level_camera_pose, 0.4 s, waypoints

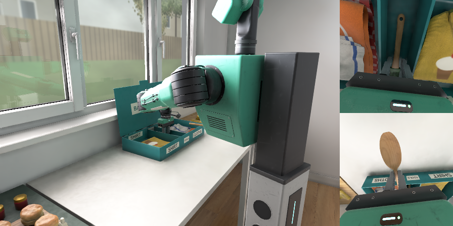R 246 408 1342, -21 97 11, -46 0 -89, 10. L -25 505 1426, 1 100 0, -62 0 -79, 28. Base. Camera 543, 0 24 97, 100 0 0
R561602586479597511454500411010 L494626606501600500438500421028 B500500500

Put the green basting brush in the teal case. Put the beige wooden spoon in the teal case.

R561602586479597511454500411000 L493608605501600500439500421028
